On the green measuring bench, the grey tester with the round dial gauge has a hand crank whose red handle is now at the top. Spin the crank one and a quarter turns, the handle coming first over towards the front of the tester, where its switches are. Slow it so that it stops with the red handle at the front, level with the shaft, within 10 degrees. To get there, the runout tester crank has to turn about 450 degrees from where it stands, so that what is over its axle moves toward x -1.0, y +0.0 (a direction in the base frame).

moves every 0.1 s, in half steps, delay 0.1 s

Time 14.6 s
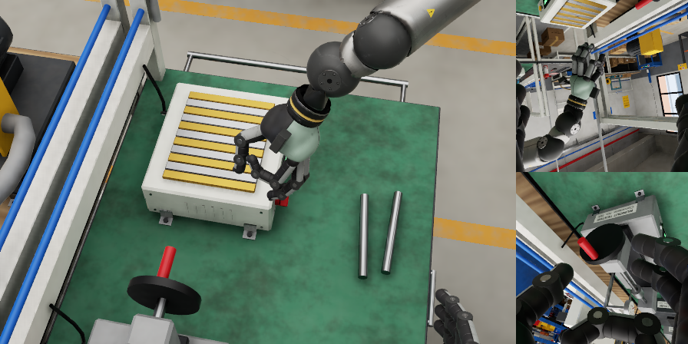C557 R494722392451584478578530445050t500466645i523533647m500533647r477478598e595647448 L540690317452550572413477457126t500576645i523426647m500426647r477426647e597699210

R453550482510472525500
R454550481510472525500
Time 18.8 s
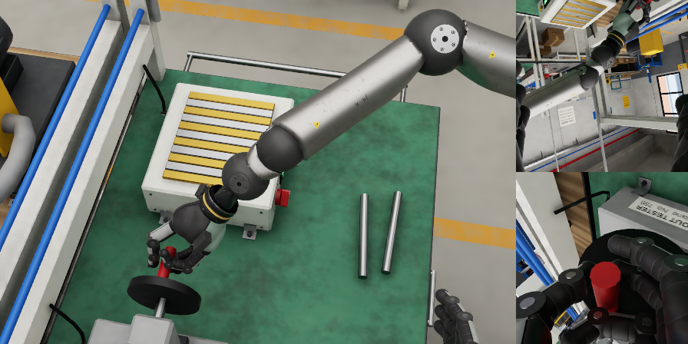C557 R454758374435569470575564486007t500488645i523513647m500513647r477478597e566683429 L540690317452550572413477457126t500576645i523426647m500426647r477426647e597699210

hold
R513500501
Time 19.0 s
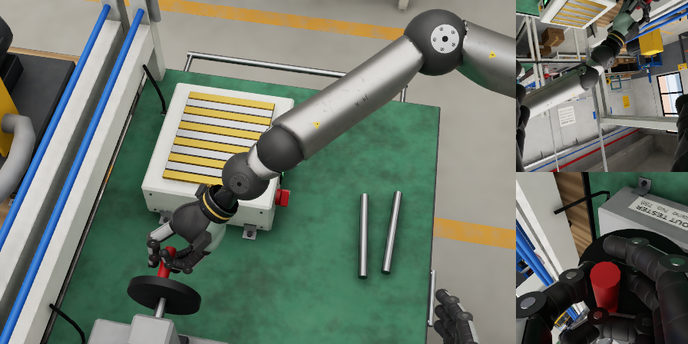C557 R454758374435569470575564486004t500488645i523510647m500510647r477478597e566683429 L540690317452550572413477457126t500576645i523426647m500426647r477426647e597699210

R526502498
R536506496
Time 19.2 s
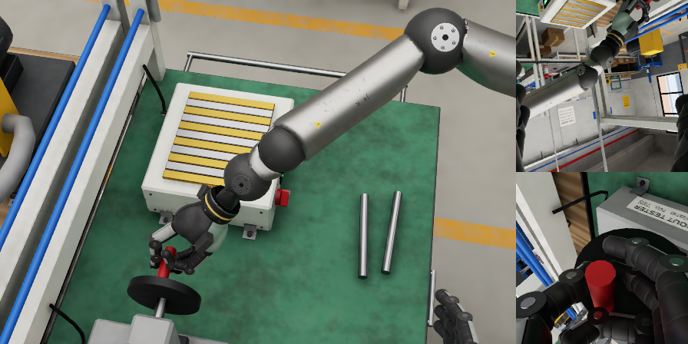C557 R455758373435569470575564486004t500488645i523510647m500510647r477478597e566682430 L540690317452550572413477457126t500576645i523426647m500426647r477426647e597699210

R547516493t500501500
R549534492t500503500
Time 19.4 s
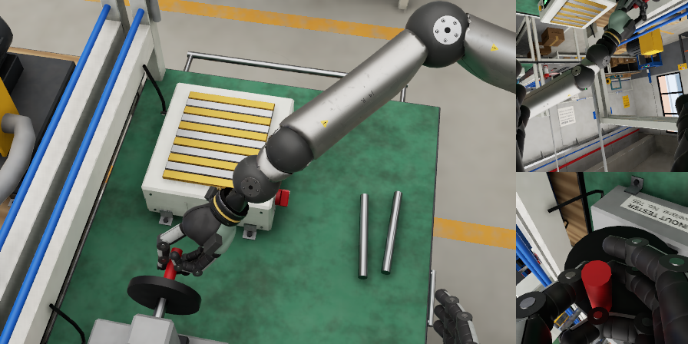C557 R459759373435569470575564485005t500487645i523510647m500510647r477478597e567681432 L540690317452550572413477457126t500576645i523426647m500426647r477426647e597699210

R545550494t500504499e499530523
R529566496t500505498
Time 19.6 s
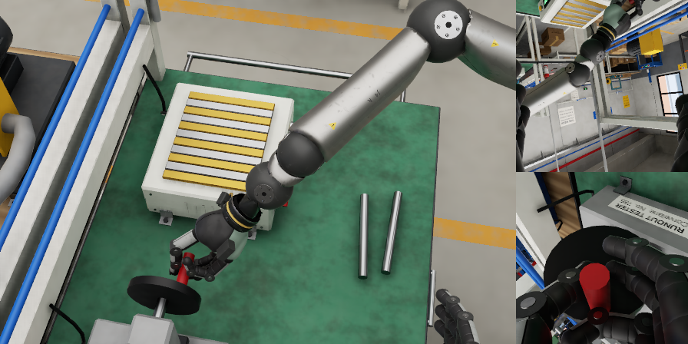C557 R464763372435569470575564485005t500488646i523510647m500510647r477478597e568681434 L540690317452550572413477457126t500576645i523426647m500426647r477426647e597699210

R506572501t500505498
R481570504t500504498
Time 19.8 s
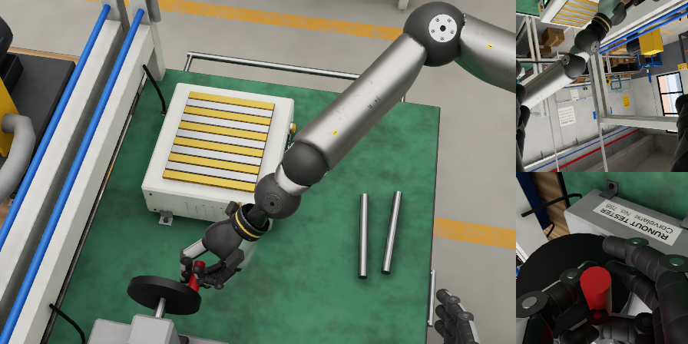C557 R467771371435570470575564485002t500490645i523510647m500510647r477478597e567686436 L540690317451550572413477457126t500576645i523426647m500426647r477426647e597699210

R459562508t500501499r500500501e484574477
R441544513t500498501r500500502e481572464
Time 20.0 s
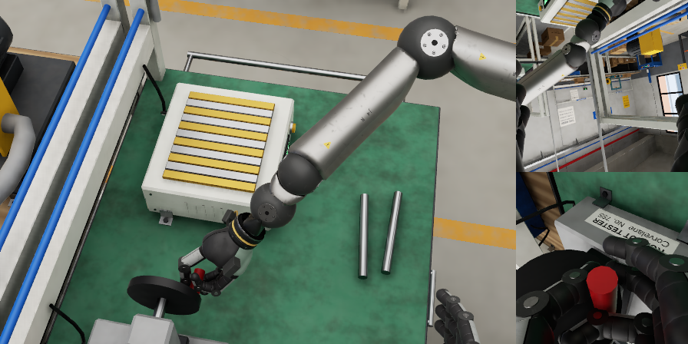C557 R463778372435570470575564486000t500492644i523510647m500510647r477478597e566692435 L540690317451550572413477457126t500576645i523426647m500426647r477426647e597699210

R430522516t500497501e484554450
R430492516t500497501r500500502e484532437
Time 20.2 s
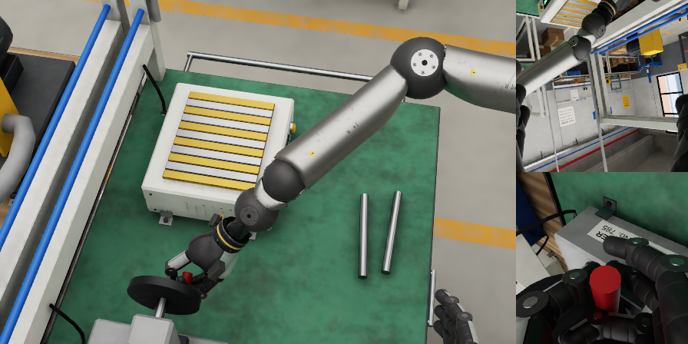C557 R456783373435570470576564486001t500491644i523510647m500510647r477478597e564700431 L540690317451550572413477457126t500576645i523426647m500426647r477426647e597699210

R436470514
R448446510
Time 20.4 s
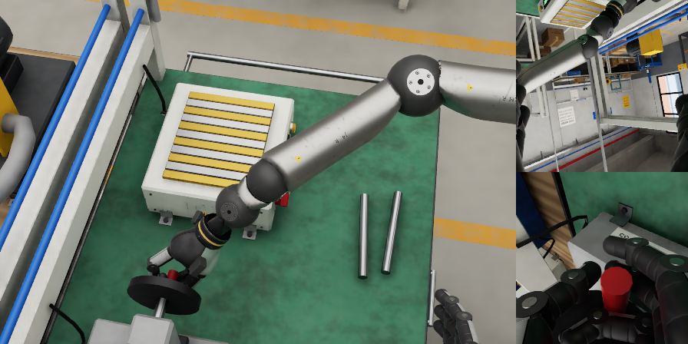C557 R448782375435570470576564486004t500490644i523510647m500511647r477478598e562703425 L540690317452550572413477457126t500576645i523426647m500426647r477426647e597699210

R464426509m500495499r500500499 L504498502
R492414506m500491498
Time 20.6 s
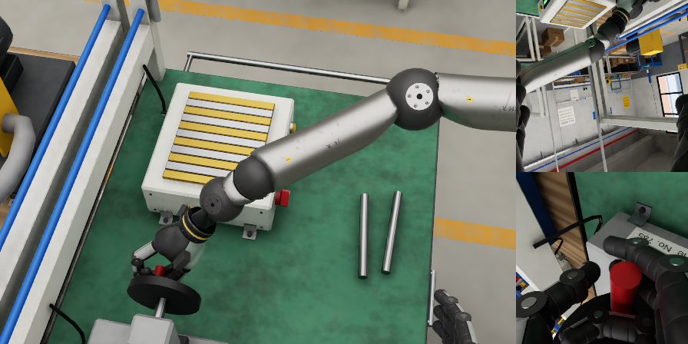C557 R442776376435570470575564486007t500489644i523510647m500514648r477478599e561704419 L539690317452550572413477457126t500576645i523426647m500426647r477426647e597699211

R517418500m500488496
R542430497m500488495
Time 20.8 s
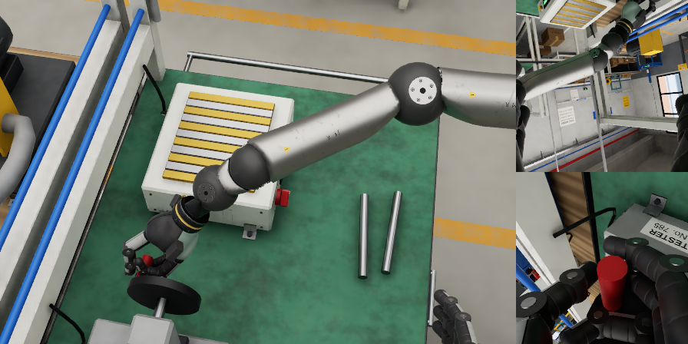C557 R442767376435569470575564486003t500489644i523510647m500510647r477478598e561700418 L540690317452550572413477457126t500576645i523426647m500426647r477426647e597699211

R560446494
R573468492m500497498
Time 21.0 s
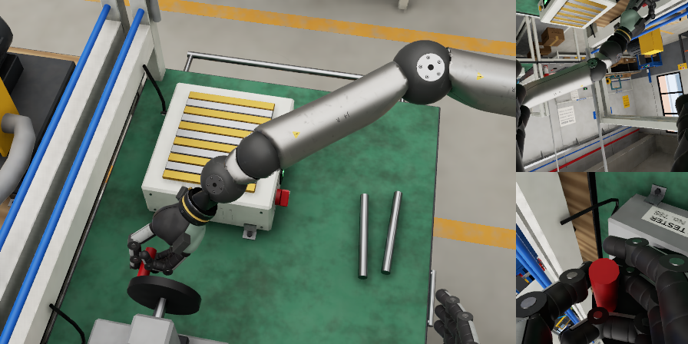C557 R447760375435569470575564485000t500489645i523510647m500505645r477478598e563693423 L540690317452550572413477457126t500576645i523426647m500426647r477426647e597699210

R578492488m500503499
R572514487m500507501e515484538
